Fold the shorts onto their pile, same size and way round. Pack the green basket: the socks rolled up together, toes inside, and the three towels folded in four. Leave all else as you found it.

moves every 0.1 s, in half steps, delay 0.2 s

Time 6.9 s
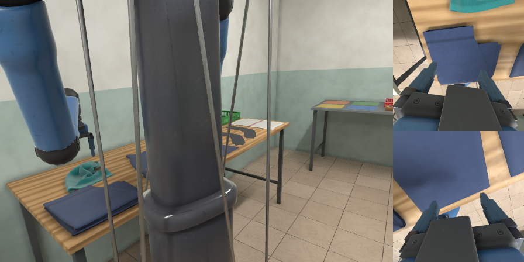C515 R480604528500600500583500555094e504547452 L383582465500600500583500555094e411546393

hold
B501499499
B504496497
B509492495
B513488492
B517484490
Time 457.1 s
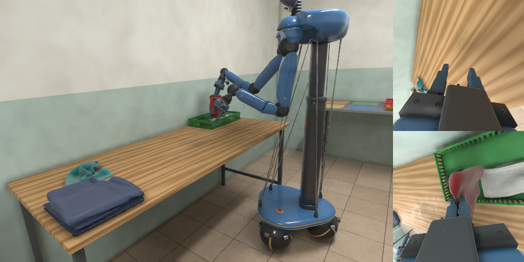C515 R539567781461589478556542571008e619550750 L522585632441579518576561477045e629571613

hold
hold
hold
hold
R503504501498500501500
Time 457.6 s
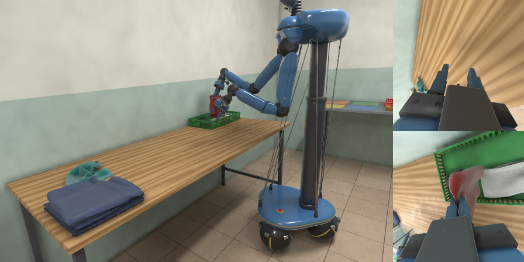C515 R539567781461589478556542571008e619550750 L522585632441579518576561477045e629571613

R504510500496500501500
R508514504495500504500
R510518505495500504500
R514518508493500505500
R515516512494500507500
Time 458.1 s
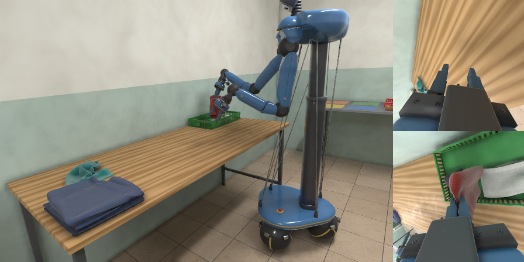C515 R540570781460588476556544570008e621551750 L522585632441579518576561477045e629571613

R517512517496498506500
R518510521495498504500
R517508523495500504500
R517508523495500504500
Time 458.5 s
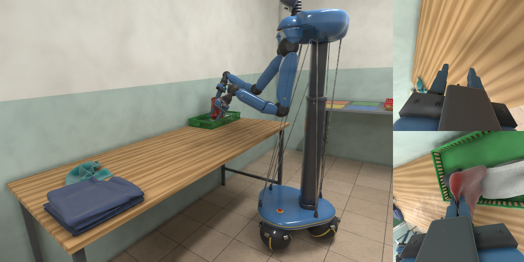C515 R543573784457586473553548569008e625552752 L522585632441579518576561477045e629571613

R517510522497500503500
R512510521497500503500
R508512522
R507514525
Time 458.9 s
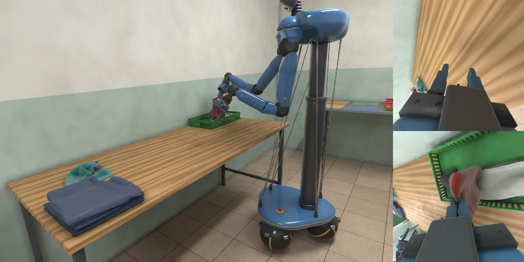C515 R547576789455584471552551568008e627552754 L522585632441579518576561477045e629571613

R504514522499500503500
R500512517
R500508513
R501504508
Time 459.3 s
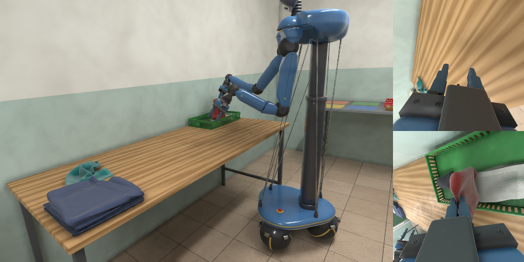C515 R548579794455584470552553568008e627551756 L522585632441579518576561477045e629571613

hold
hold
R500498500
R500500500498500501500
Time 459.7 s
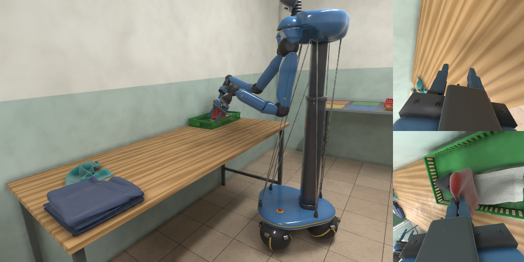C515 R548580796454584470552553568008e627551757 L522585632441579518576561477045e629571613

hold
hold
R500498500
hold
R500498500
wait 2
R501502504
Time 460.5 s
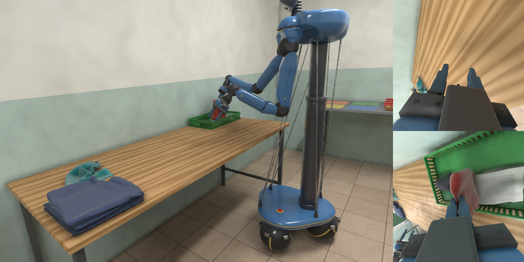C515 R548580796455584469552553568008e627551757 L522585632441579518576561477045e629571613

R503506507
R505512509
R506518511
R507522514499500503500
R509524518497500503500
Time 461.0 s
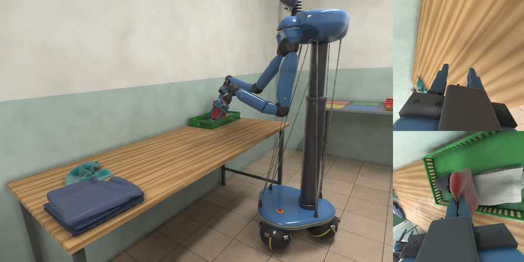C515 R548582798455584469552553567008e628550758 L522585632441579518576561477045e629571613

R511526517
R512526515
R512524515499500503500
R514524514497500503500
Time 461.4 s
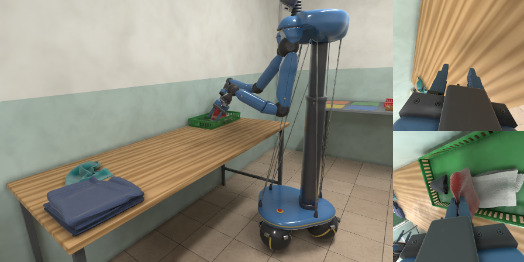C515 R550588801454583468551554567008e629550760 L522585632441579518576561477045e629571613

R514524514
R514524514496500501500
R514524516
R514524516499500503500
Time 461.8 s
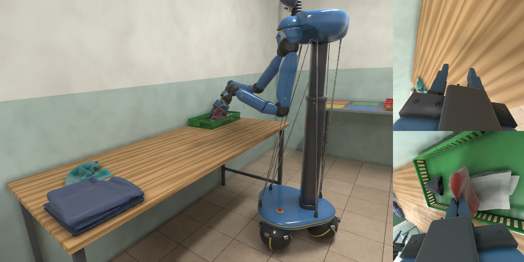C515 R553593805453582467550556566008e630550762 L522585632441579518576561477045e629571613

R514524514499500503500
R514524514497500503500
R514524514
R514524514499500503500
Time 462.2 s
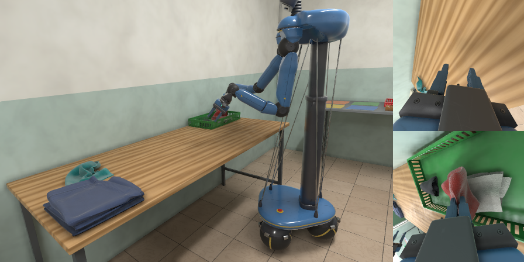C515 R556599808452581466549557566008e632549764 L522585632441579518576561477045e629571613

R514524514500500504500
R516524513
R516524513497500503500
R516524513497500503500
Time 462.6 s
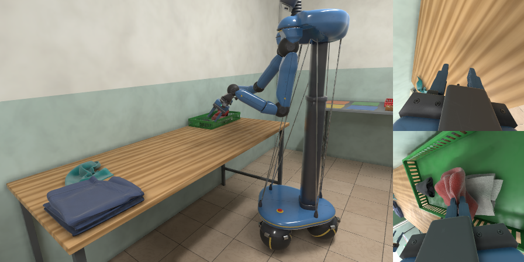C515 R559605811450579466548559565008e633548766 L522585632441579518576561477045e629571613

R516522513
R516522513499500503500
R516524515497500503500
R516522515
